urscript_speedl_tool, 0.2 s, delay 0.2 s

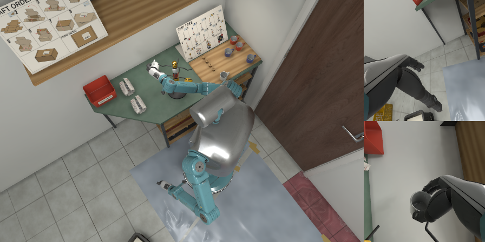R -237 1488 961, -10 57 82, -83 -50 24, 51, tips 15 13 124, 24 79 125, 7 79 126. L -165 1851 216, 0 100 0, 89 0 -46, 96, tips 15 12 123, 21 -106 124, 4 -106 125. Base. Camera 2586, -3 93 36, 100 3 0

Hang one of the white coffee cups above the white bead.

speedl(in_tool([0.002, -0.002, 0.000, 0.00, 0.00, 0.00]), a=5) # right
rq_move(158) # right
set_thumb([0.000, 0.000, 0.000]) # right
set_index([0.000, 0.000, 0.000]) # right
set_middle([0.000, 0.000, 0.000]) # right
speedl(in_tool([0.000, 0.000, 0.000, 0.00, 0.00, 0.00]), a=5) # left
rq_move(0) # left
set_thumb([0.000, 0.000, 0.000]) # left
set_index([0.000, 0.000, 0.000]) # left
set_middle([0.000, 0.000, 0.000]) # left
set_base([0.000, 0.000, 0.00])
